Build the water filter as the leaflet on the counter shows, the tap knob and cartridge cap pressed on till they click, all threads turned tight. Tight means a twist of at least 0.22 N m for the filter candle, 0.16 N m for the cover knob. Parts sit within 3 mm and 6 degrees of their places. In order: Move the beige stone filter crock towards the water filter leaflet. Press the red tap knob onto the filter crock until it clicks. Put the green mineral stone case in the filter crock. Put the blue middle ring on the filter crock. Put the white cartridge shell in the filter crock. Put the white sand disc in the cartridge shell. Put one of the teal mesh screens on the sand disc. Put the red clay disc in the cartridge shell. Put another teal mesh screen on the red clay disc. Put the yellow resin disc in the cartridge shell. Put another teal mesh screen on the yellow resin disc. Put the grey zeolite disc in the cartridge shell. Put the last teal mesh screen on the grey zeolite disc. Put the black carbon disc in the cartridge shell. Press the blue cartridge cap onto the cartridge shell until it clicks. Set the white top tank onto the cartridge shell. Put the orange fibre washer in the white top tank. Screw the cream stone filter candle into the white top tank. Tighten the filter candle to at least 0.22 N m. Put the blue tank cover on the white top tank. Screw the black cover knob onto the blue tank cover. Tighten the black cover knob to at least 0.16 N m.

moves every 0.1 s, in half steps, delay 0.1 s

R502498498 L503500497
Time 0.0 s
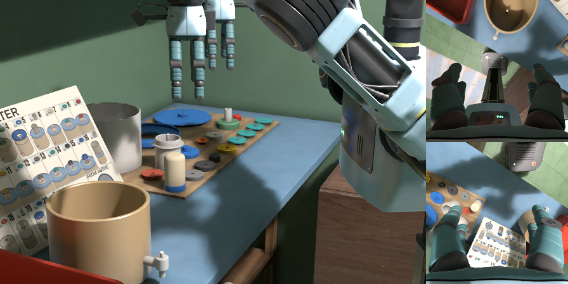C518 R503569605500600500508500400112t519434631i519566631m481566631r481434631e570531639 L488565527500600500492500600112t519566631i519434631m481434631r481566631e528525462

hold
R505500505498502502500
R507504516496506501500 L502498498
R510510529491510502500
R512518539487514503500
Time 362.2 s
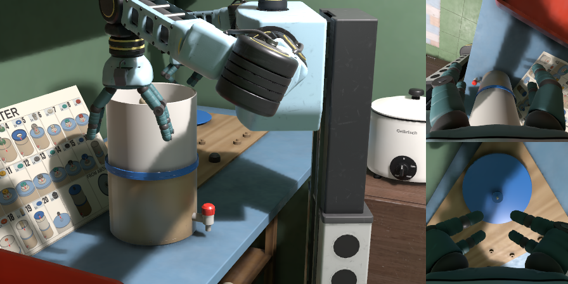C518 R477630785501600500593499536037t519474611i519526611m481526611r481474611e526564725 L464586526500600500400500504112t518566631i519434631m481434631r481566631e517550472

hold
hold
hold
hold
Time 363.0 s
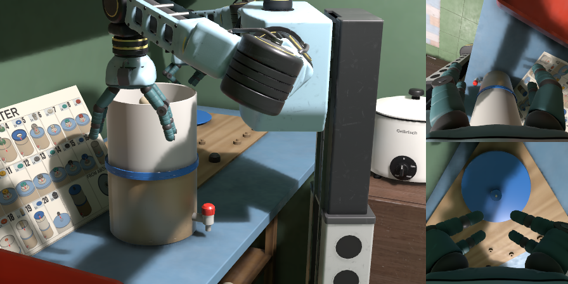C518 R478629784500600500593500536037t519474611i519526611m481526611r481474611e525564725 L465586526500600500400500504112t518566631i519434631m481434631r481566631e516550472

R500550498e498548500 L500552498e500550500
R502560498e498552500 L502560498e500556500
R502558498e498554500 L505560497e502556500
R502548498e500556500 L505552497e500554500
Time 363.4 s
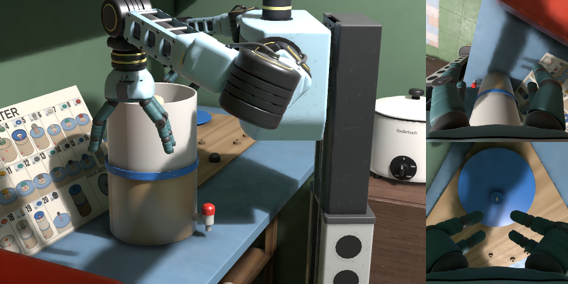C518 R477637785500600500593500536037t519474611i519526611m481526611r481474611e524570725 L464593526500600500400500504112t518566631i519434631m481434631r481566631e516556472

R502530498e502544500 L502534498e498540502
hold
hold
hold
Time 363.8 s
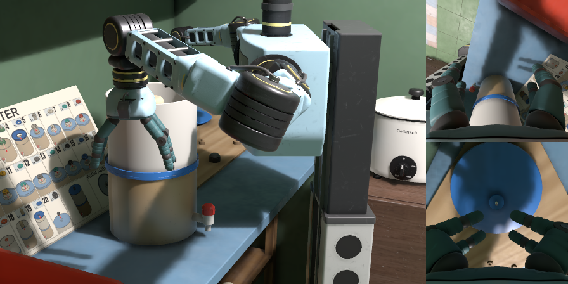C518 R478643785500600500593500536037t519474611i519526611m481526611r481474611e525577725 L464600526500600500400500504112t518566631i519434631m481434631r481566631e516563472

L503500497
hold
hold
R501520496
R501544496
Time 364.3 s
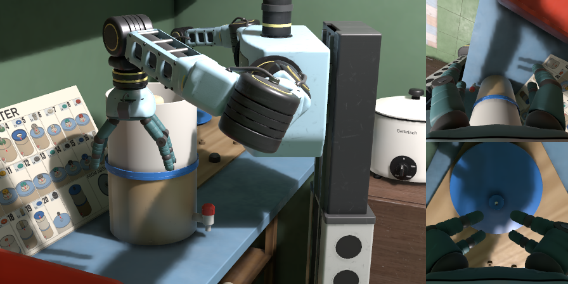C518 R478643785500600500593500536037t519474611i519526611m481526611r481474611e525577725 L464600526500600500400500504112t518566631i519434631m481434631r481566631e516563472

R501562496
R501568496
R502560498
R502546498
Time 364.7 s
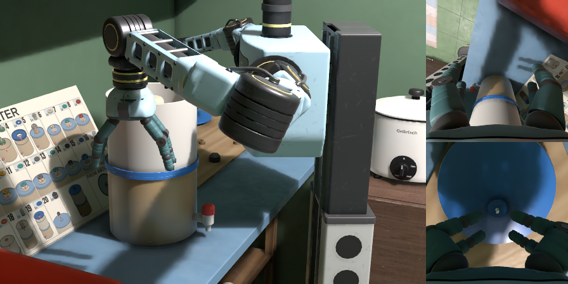C518 R477653784501600500593499536037t519474611i519526611m481526611r481474611e522577725 L464600526500600500400500504112t518566631i519434631m481434631r481566631e516563472

R504528499502500502500
hold
Rt500499501
Rr500499501
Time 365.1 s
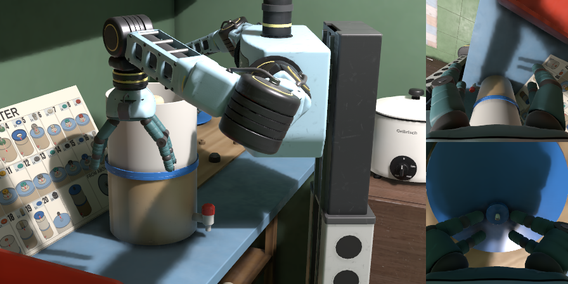C518 R477657784500600500593500536036t519474610i519526610m481526610r481474610e519578725 L464600526500600500400500504112t518566631i519434631m481434631r481566631e516563472

Ri500501501m500501501
hold
Rt500504499i500496499m500496499r500504499
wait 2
Rt500505500m500495500r500505500
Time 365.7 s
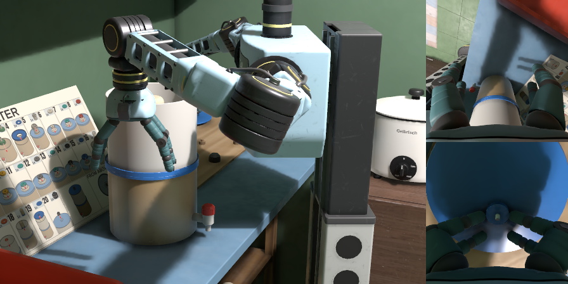C518 R478657784500600500593500536031t518477609i519524609m481523609r481477609e519578725 L464600526500600500400500504112t518566631i519434631m481434631r481566631e516563472

Rt500505500i500499500m500495500r500505500
Rt500499500m500495500r500505500
Rt500498500m500495500r500505500
Rt500498500i500499500m500495500r500505500
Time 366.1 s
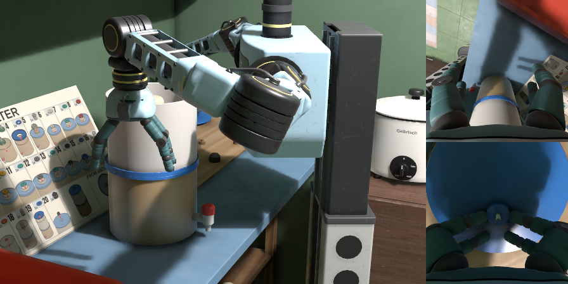C518 R477657784500600500593500536029t518479609i519524609m481518609r481482609e519578725 L464600526500600500400500504112t518566631i519434631m481434631r481566631e516563472

Rm500495500r500505500
Rm500496501r500504501
Rm500496501r500504501
Ri500501501m500496501r500504501
Rm500495500r500505500
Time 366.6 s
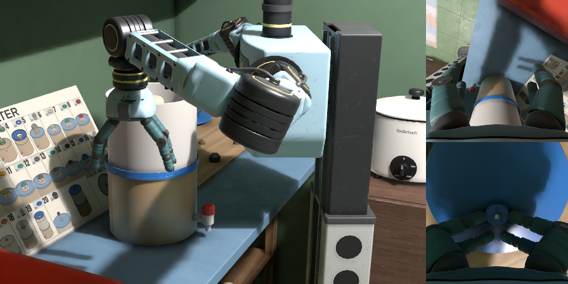C518 R478657784500600500593500536029t518478609i519523609m481512609r481488609e520578725 L464600526500600500400500504112t518566631i519434631m481434631r481566631e516563472

Rm500495500r500505500
Rm500495500r500505500
Ri500499500m500501500r500499500
Rt500504499i500494498m500496497r500504497
Rt500507496i500489494m500492493r500508493
Rt500509495i500486492m500489491r500511491
